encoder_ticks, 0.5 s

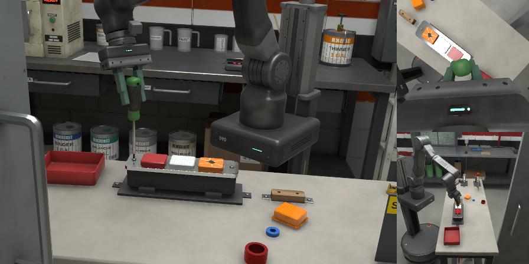R joints 8 34 73 24 72 -91, 593 -46 231, 10 38 -92, 97 -25 0, 33. Torso joints 527. Base. Camera 1318 695 546, -75 -56 -36, -62 79 5
2137,2433,2873,2324,2868,1016,33,527,0,0,2048

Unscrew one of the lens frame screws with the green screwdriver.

2110,2532,2726,2248,3107,522,0,527,0,0,2048
